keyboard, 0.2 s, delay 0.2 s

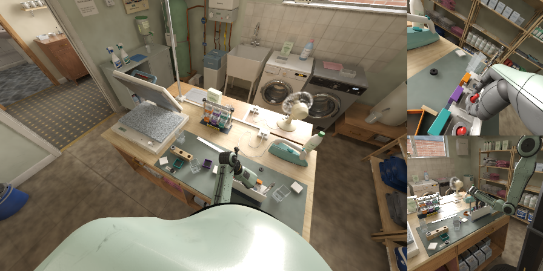R 248 823 326, 8 99 12, 86 0 -50, 15, tips 21 31 149, 21 76 150, 8 54 76, -14 52 67. Base. Camera 944, 0 78 63, 100 0 0

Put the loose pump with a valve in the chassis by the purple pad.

> f3 x15 thumb -1 0 -1
